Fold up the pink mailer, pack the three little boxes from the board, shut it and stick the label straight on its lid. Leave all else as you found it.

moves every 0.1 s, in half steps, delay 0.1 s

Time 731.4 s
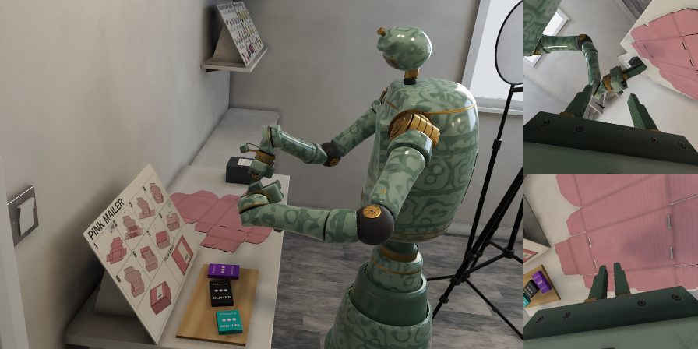C523 R500677604470593481529528592000e574648654 L515643556513513598414550505064e574626474

R481536479 L542484501506486502500
R493510492
L502498501
L502498501
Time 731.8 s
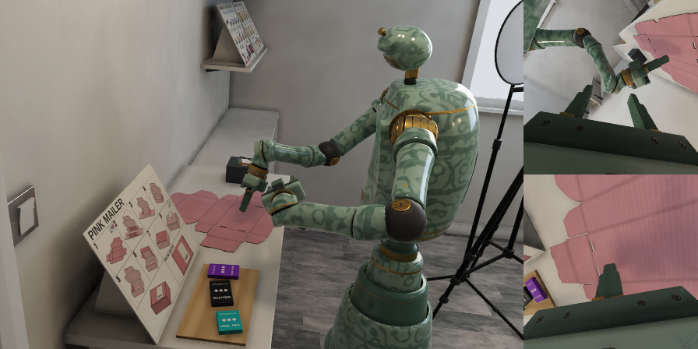C523 R496685600470593480528529592000e572646650 L524639556502510599412548497064e584618466

hold
L500496500501498498500
L493494502502496494500
L488490506505492489500
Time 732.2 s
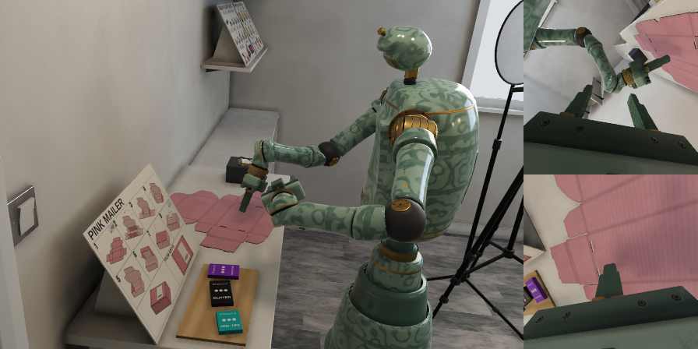C523 R496685600469593480528529592000e572646650 L524639556502509600413549497064e584618466

L481484506509488481500
L475480507513484472500
L468476506516480465500
L462472505519478460500
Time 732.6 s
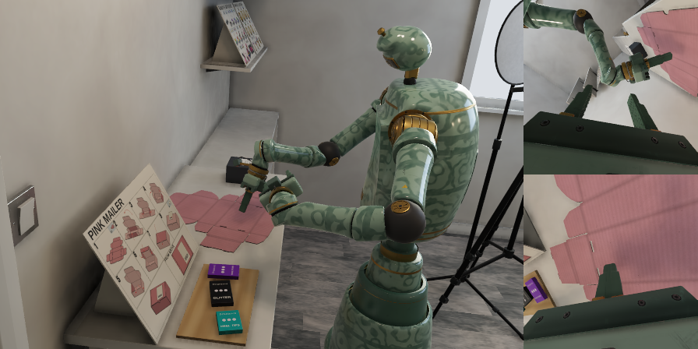C523 R496685600469593480528529592000e572646650 L520636558494503600421561493064e584620467

L454470501523476452500
L450470498528474444500
L445470494533474438500
L441474489539474429500
